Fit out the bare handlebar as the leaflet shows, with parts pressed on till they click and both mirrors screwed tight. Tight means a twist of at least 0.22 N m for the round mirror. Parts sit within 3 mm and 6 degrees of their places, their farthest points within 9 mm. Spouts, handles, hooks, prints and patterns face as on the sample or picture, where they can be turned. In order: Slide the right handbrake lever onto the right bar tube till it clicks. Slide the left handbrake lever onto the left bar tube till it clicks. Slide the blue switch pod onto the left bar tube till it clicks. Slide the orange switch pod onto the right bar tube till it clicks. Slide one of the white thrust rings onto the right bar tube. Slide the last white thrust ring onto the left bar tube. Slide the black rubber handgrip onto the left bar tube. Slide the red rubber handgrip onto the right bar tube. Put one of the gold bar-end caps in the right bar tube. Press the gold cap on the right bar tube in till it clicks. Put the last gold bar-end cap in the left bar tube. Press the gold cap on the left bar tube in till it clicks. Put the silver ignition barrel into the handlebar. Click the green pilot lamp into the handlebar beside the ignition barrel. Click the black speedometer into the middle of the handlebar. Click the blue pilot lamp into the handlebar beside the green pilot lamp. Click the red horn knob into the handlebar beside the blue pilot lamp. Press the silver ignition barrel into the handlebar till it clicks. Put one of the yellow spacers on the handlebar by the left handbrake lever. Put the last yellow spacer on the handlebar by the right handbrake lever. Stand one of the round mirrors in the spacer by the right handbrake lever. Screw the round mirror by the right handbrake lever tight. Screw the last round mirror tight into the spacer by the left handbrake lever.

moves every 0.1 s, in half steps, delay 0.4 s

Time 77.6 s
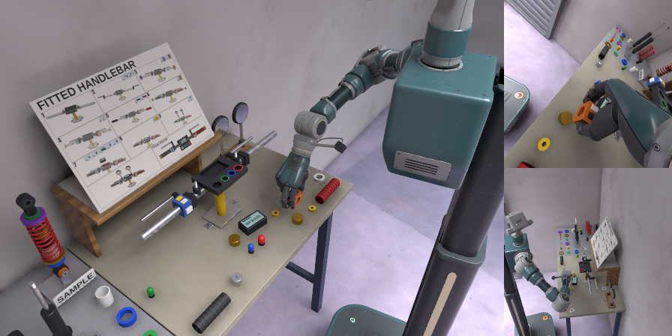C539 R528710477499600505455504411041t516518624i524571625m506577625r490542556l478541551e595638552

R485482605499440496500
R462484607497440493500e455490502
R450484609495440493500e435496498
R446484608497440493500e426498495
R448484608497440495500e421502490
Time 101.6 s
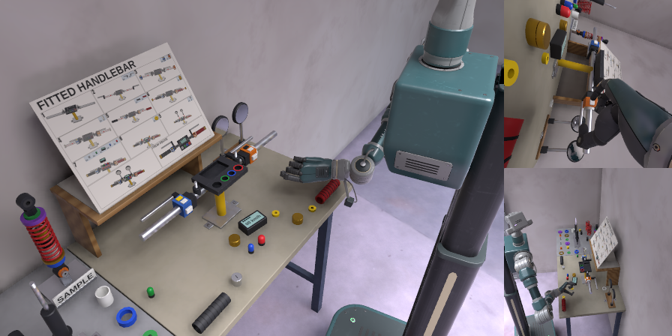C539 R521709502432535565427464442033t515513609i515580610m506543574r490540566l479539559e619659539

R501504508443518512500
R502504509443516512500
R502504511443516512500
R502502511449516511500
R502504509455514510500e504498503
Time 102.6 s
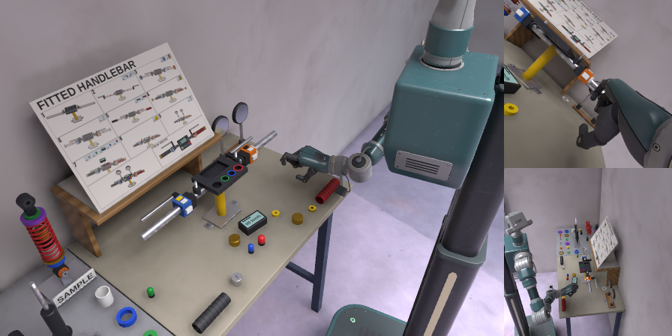C539 R521713506435570530433429521033t515513609i515580610m506543574r490540566l479539559e622659538

hold
hold
Rt510505503i500505502m500500504
Rt536523503i501526505m499505524r500498510l500500502
Rt550544492i505546499m497543549r496519544l498503524
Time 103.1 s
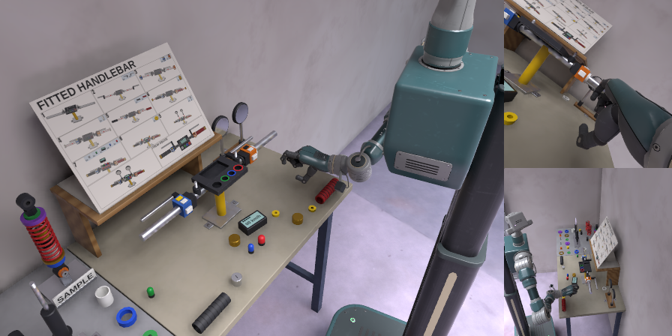C539 R521713506435571527434429526033t515513609i515580610m506543574r490540566l479539559e622659538

Rt542560475i509547489m493596531r493568551l489532543
Rt512563465i509534482m498598500r492600519l484570530
Rt489548470i507514490m504557482r496581486l482577498
Rt487525484i503506494m504516489r500529487l491542488
Rt491507497i499496505r501505495l499511493
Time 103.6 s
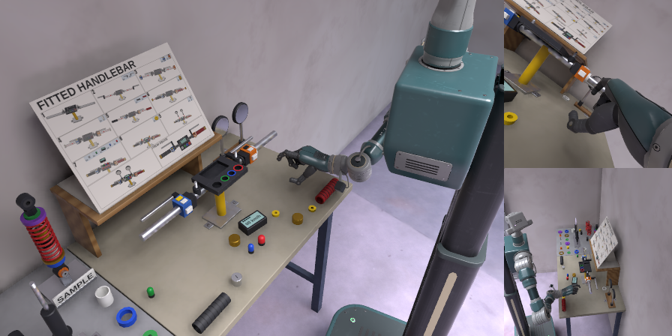C539 R521713506435571527434429526033t562545609i518619614m502567618r489546599l477539576e622659538

Rt495490509i492470522m500473514r501484510l500498502
Rt490475514i490436529m500421509r503440513l502474512
Rt480462510i494420517m502404471r506410483l511435501
Rt469457497i499440503m502434452r506428451l515430471
Rt475468493i502468496m502478461r504468452l509456459
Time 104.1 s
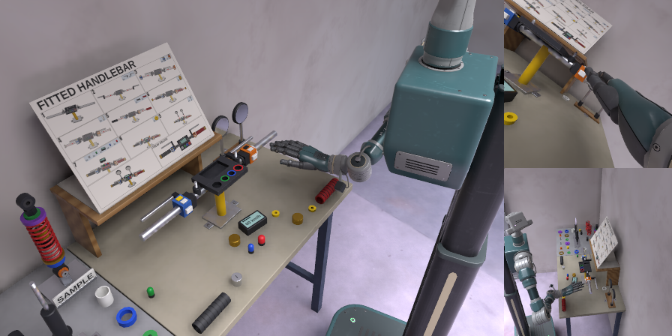C539 R521713506435571527434429526022t559599578i523632609m504640614r483633608l462616592e622659538

Rt485483495i501490497l506488472
Rt492493497i501496499r500500493l503499491
R501500496i500497499l502500495
R507506493500502502500t498498499l501501496
R516516489497502504500t499499500
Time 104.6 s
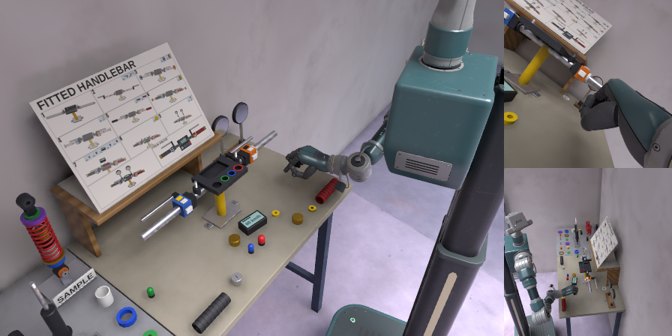C539 R521713506435571527434429526000t527548582i517552626m506544577r490540570l476539567e622659538

R520530491489508506500
R513538498480514507500
R489538516468518506500
R464534532457522502500
R437528543461518501500e465510500
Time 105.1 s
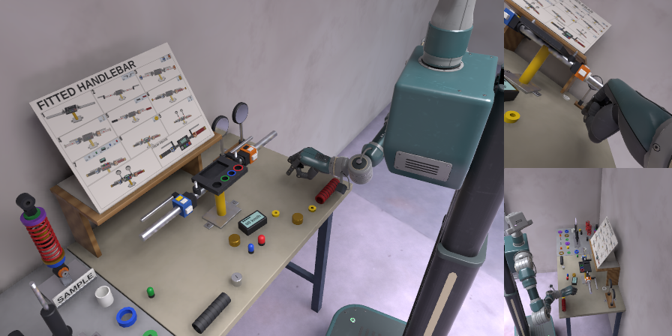C539 R524716505434570526437429530000t521544580i517548624m506544575r490540566l478539560e623661536

R420524546478510498500e453510502
R404520549503496496500e441510501
R392518547525486494500e429512499
R384514544538480495500e419510497
R385512540542478495500e416508493
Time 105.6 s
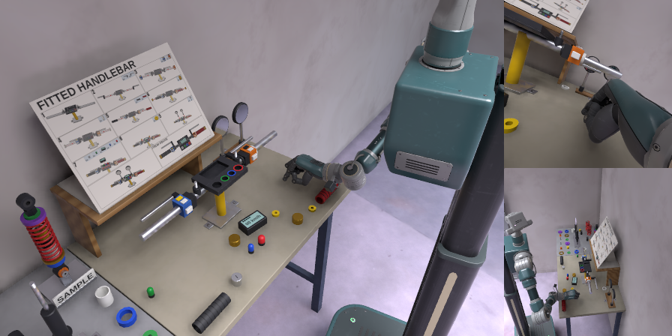C539 R515724512434574516445439557000t521544581i517548624m506544575r490540566l478539560e617666534

R397508532533482496500
R408504524521488496500
R418500515511494498500
R423498512
R429498509
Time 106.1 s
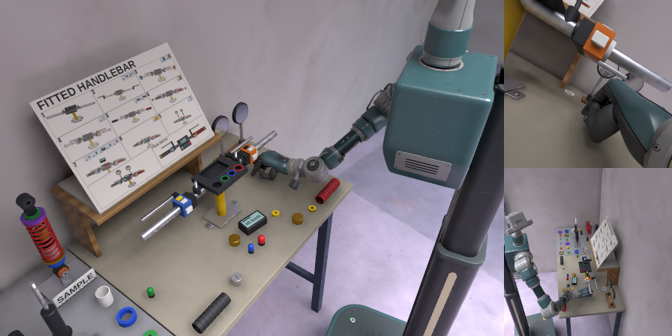C539 R487729525435572525436431533000t521544581i517548624m506544575r490540566l478539560e597669532

R435498508e440498481
R450498507
R469498504
R486498501
hold
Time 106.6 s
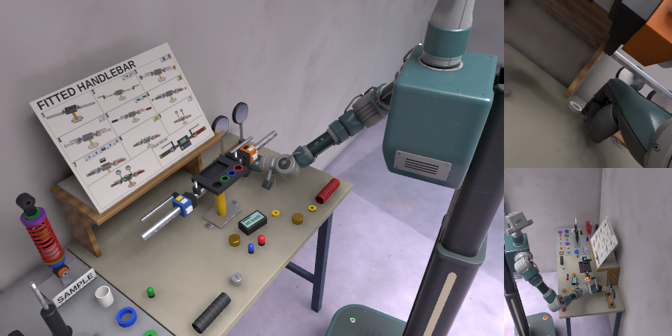C539 R466729529435571527434429526000t521544581i517548624m506544575r490540566l478539560e581670527

hold
hold
hold
hold
R502500498
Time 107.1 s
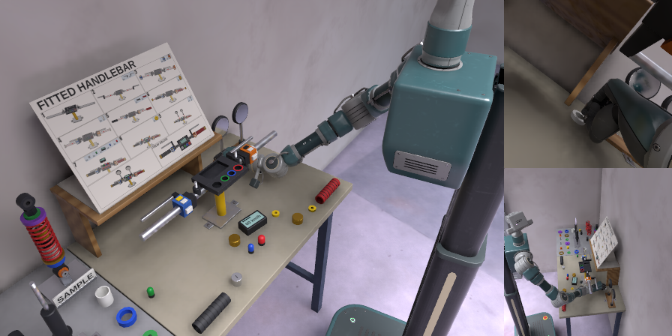C539 R460729531435571527434429526000t521544581i517548624m506544575r490540566l478539560e577670525

hold
hold
hold
hold
hold
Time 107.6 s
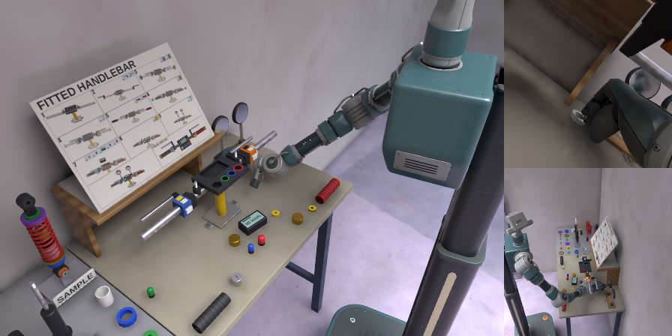C539 R460729531435571527434430526000t521544581i517548624m506544575r490540566l478539560e577670525

R498502498
R494506499
R492510499
R494512497
R499512496
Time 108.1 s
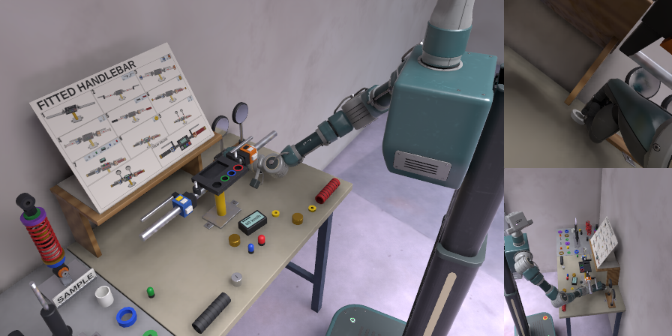C539 R460729531435571527434430526000t521544581i517548624m506544575r490540566l478539560e577670525

R501508496
R505502497496498497500
R509498496493496495500
R517498495489494492500
R526498493486490487500
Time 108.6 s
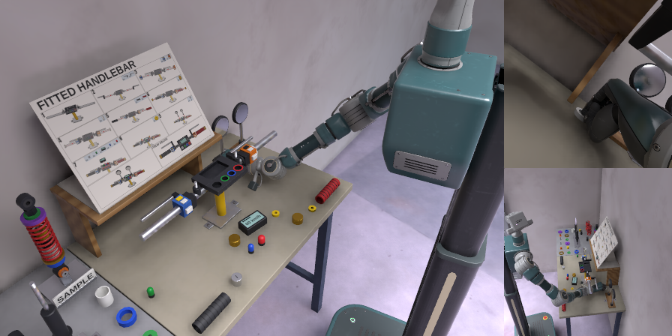C539 R459732531435571527434429526000t521544581i517548624m506544575r490540566l478539560e575671523

R534496490482486487500
R541494489482486489500
R548498484485490493500
R551498479487492494500e540484528
R553498477489494494500e538484525
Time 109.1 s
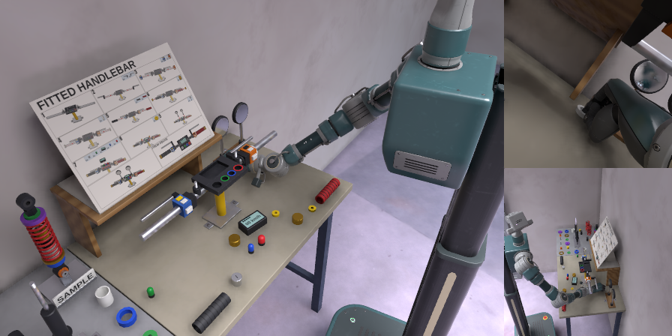C539 R463733530439577517428437529000t521544581i517548624m506544575r490540566l478539560e580668529

R553496477491496496500e538486523
R553500475492498497500e538490517
R553498475492500497500
R551498475495498495500
R553500475495498495500
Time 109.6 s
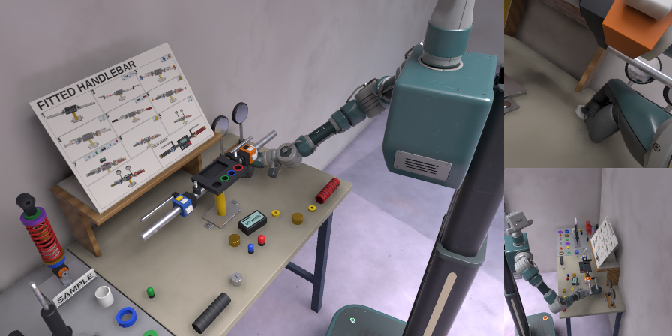C539 R476733525443582502422445530000t521544581i517548624m506544575r490540566l478539560e591664536

R553500475494498497500
R554500473494498497500
R551498475496498497500e530486512
R551498475496500497500
R551498475498500498500
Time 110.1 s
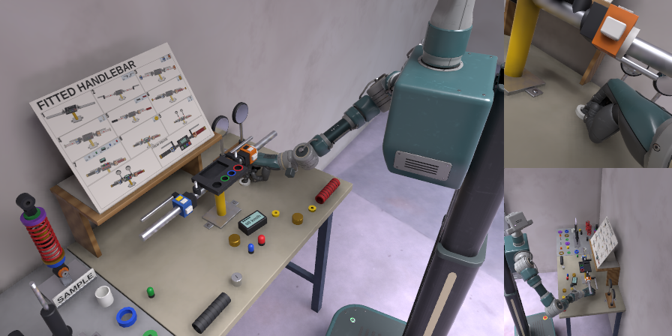C539 R489733519446584497420450532000t521544581i517548624m506544575r490540566l478539560e601662539

R554500473498500498500
R554500473498498498500
R553500475
R551498475498500498500e528488505
R549498476e524488504
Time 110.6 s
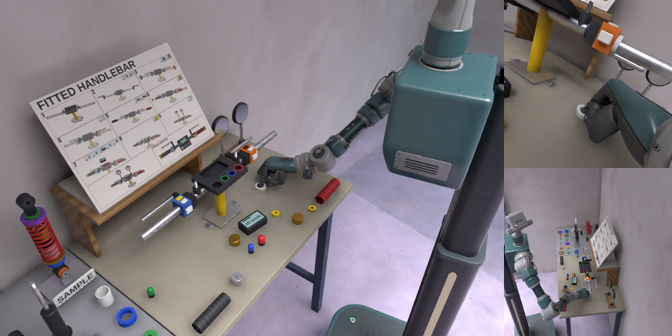C539 R503733512448585494418453533000t521544581i517548624m506544575r490540566l478539560e609659541

R538500481
R525498488
R512490492
R505478495
R500460498
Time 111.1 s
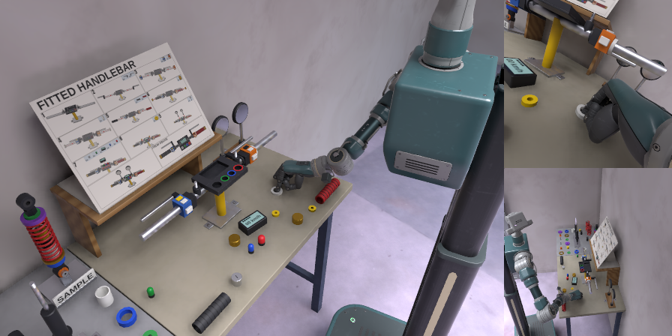C539 R516733506450586493418455534000t521544581i517548624m506544575r490540566l478539560e616657541

R500446500
R500444498
R500450498
R499468496
hold
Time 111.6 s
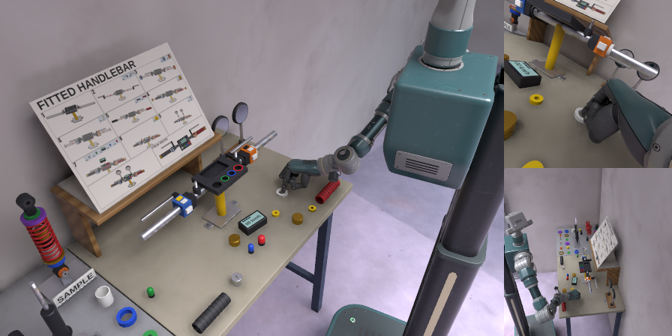C539 R518725505450586493418455534000t521544581i517548624m506544575r490540566l478539560e619653543

hold
R500500498
Ri500501500
Rt500500508i499509503
Rt498492529i498528505
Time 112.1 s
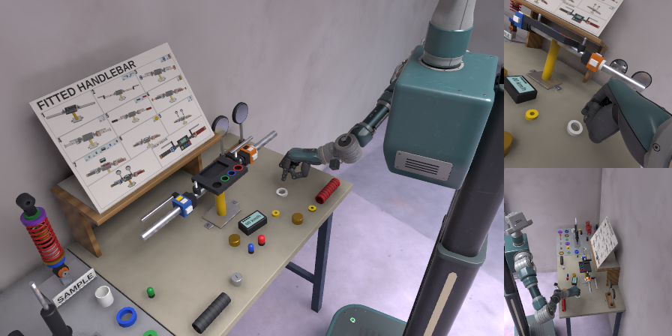C539 R518719505450586493417455534000t521544581i517548624m506544575r490540566l478539560e620650545

Rt496467542i498545502
Rt495449532i499545497l501500500
Rt496456513i500530495
Rt498474499
hold
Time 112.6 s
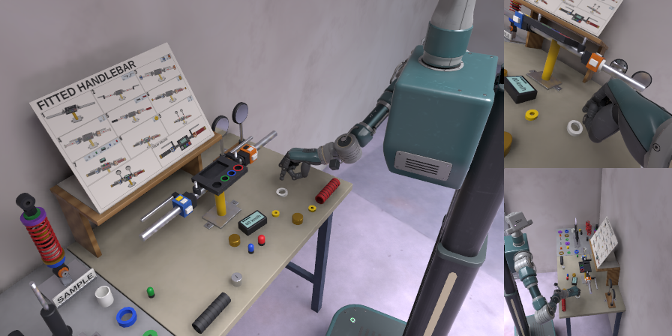C539 R518719505450586493417455534000t520541601i516567629m506544575r490540566l478539560e620650545

hold
R500502498496500497500t500503501i500497501
R498506500491500492500t500510501i500492501
R496514501482500487500t500514501i500488501
R493522503473500481500t500511499i500491500e484484511
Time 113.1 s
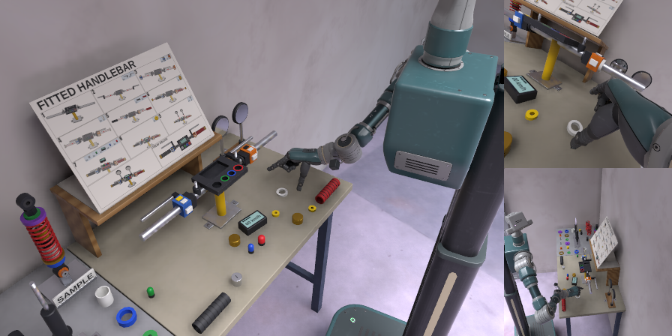C539 R518719505450586493417455534070t515489623i515604624m506544575r490540566l478539560e620650545

R491528504464502475500t500509494i500495498e477480514
R491532504460502472500t500510487i500493489e473480515
R491532502462500475500t500510484i500489483
R493526503467500478500t501507495i500494495m500500499
R496516501477502484500t500508498i501491496m500500497r500500498l500500498
